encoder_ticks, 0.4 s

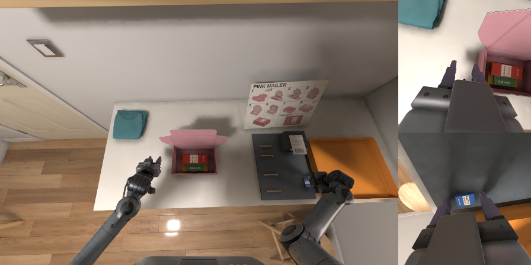R joints 1 9 57 72 -21 -78 -127, 266 -604 32, 0 -1 -100, 100 1 0, 71. L joints -25 30 -25 120 17 -52 24, 371 223 155, 61 0 -79, 0 -100 0, 39. Torso joints 665. Base. Head 0 69. Camera 216 0 932, 36 0 -93, 0 -100 0
2055,2151,2692,2864,1808,1158,605,71,1762,2386,1759,3412,2238,1452,2318,39,665,0,0,2048,2048,2830

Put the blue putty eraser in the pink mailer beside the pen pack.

2054,2153,2687,2856,1811,1164,607,36,1762,2386,1759,3413,2238,1452,2318,39,665,0,0,2048,2049,2830
